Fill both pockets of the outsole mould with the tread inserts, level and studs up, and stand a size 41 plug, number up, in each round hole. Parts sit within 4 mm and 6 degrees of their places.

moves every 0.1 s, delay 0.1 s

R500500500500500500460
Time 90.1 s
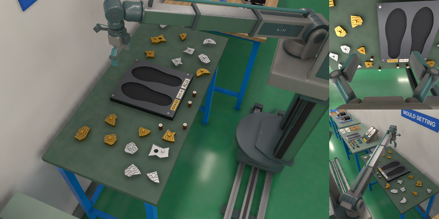C552 R450720487500600500539500592096e474669493

R506503503500499500460
R515508507500496500460
R530515515500493500460
R544522522500489500460
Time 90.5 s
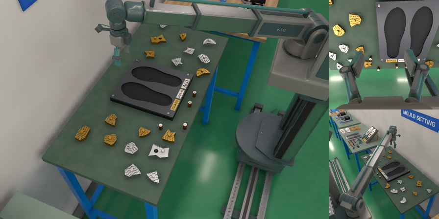C552 R453721488500600500537500593070e475670493

R556528528500487500470
R564532532500485500500
R568534534500484500500
R569534535500484500500
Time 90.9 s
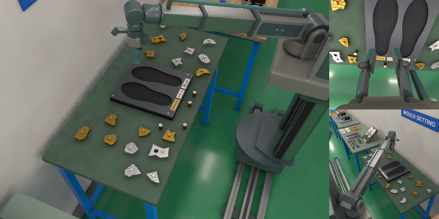C552 R470730497500600500523500597033e491677500

R569534535500484500500
R569535535500484500500
R570535535500483499500
R570535535500483499500
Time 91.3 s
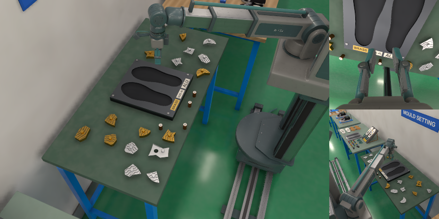C552 R492741508500600500506500600033e513688511

R570534534500483500500
R570535535501484500500
R570535535501484500500
R570534535501484500500
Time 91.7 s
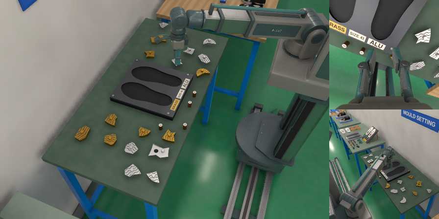C552 R514752519500600500487500599033e535698520

R568534534500484500500
R566532533500484499500
R558529529500486500500
R548523524500489499500
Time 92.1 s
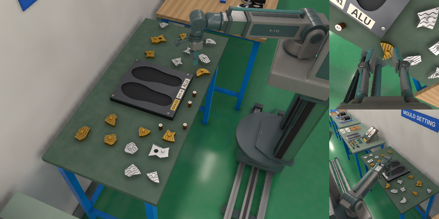C552 R535762529500600500470500595033e557707530

R533516516500492500500
R519509509
hold
hold
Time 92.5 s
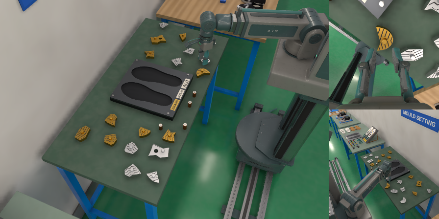C552 R545768534500600499462500593033e570712535

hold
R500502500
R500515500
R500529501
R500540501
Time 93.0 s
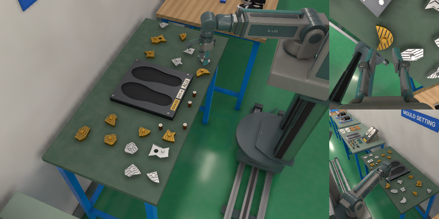C552 R546769534500600500462500592033e571713535

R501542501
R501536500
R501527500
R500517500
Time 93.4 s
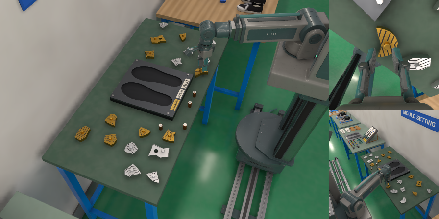C552 R546781535500600500462500592033e571723535

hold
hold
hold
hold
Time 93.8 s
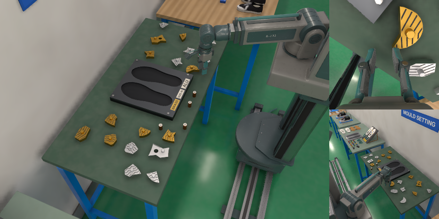C552 R546785535500600500462500592033e571726535

R500489500
R500477500
R500468500
R499465500
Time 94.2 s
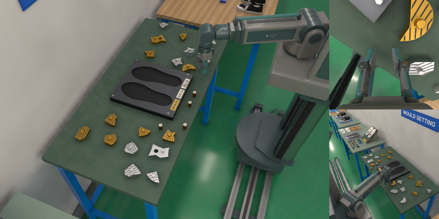C552 R546783535500600500462500592033e571724535

R494463503
R487463506
R475469511
R467479515
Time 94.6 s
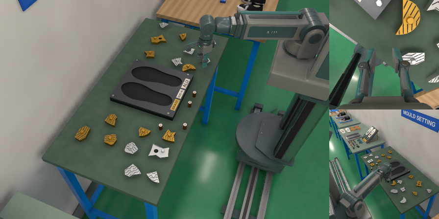C552 R544771535500600500462500592033e569715536

R466492516
R472502514
R482505508
R491504504
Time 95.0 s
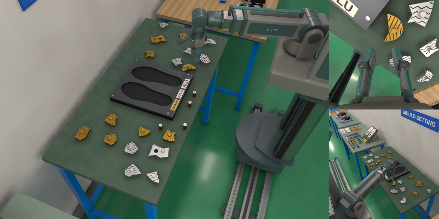C552 R535767540500600499462501592033e560712539

hold
hold
hold
R491516505
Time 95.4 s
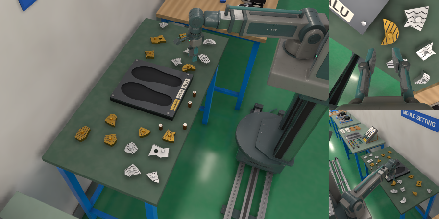C552 R532768541500600500462500592033e557712540

R483531509
R483542509
R489542506
R496535502
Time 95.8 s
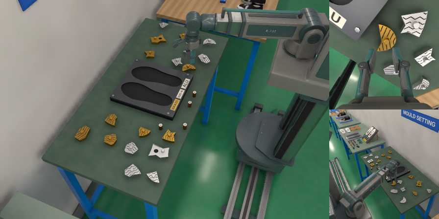C552 R529775543500600500462500592033e554718542

R499527500
hold
R500508500
hold
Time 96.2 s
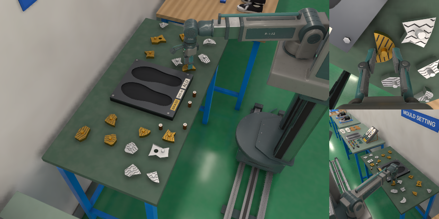C552 R528785543500600500462500592033e553726542

hold
hold
hold
R500500500500500500467
hold
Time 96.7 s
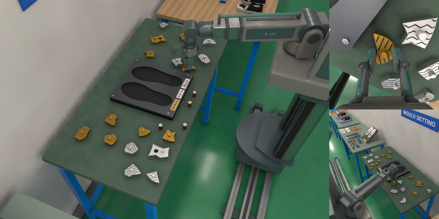C552 R528785544500600500462500592033e553727542

hold
hold
hold
hold
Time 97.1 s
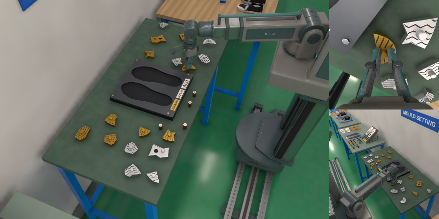C552 R528785544500600500462500592013e553727542

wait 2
R500486500
R499472499500502500500
R496461492500508500500
R492457483500517500500
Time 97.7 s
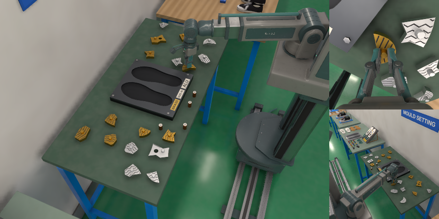C552 R528782544500600500462500593013e553724542

R486461469500530500500
R481468459500542500500
R477477450500551500500
R474486445500556500500
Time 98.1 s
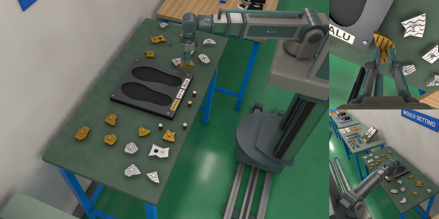C552 R524770536500600500488500599013e549714536

R473492442500559500500
R473496441500560500500
R473498441499560500500
R473499441499561500500
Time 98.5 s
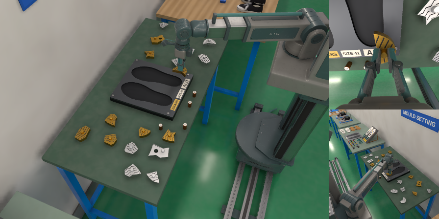C552 R516767518500600501547499588013e540711521

R473500441499561500500
R473500441500560500500
R474503443500559500500
R476506446500556501500
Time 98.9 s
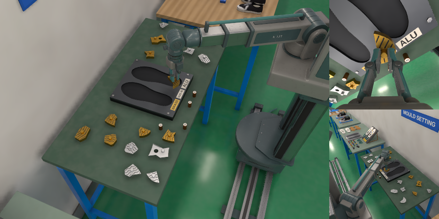C552 R507767500500600500591500541013e531711506

R479509455500548501500
R484510464500537501500
R490508477499524500500
hold
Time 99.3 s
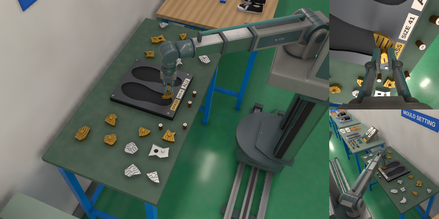C552 R500770485500600501599500488013e524714492

hold
hold
hold
hold
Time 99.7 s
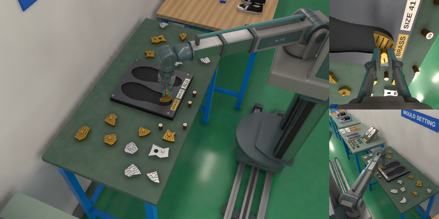C552 R499771482500600500597500477013e522715490

R500505500
R500512500
R500516500
R500517501
R500517501
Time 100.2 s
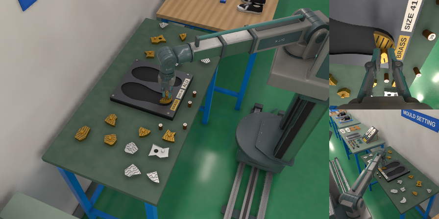C552 R498774482500600500597500477013e522718490

R500516500
R500512500
hold
hold
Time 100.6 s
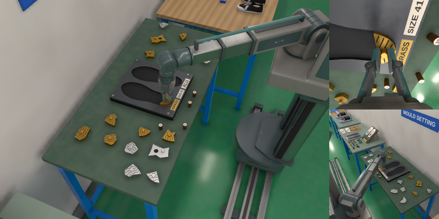C552 R498780482500600500597500477013e522722490

hold
R500500500500500500510
hold
hold
hold
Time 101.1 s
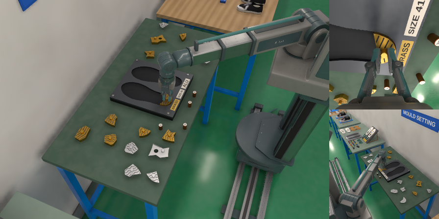C552 R498780482500600500597500477016e522723490

hold
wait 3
R500486500
R500472500
R500461500
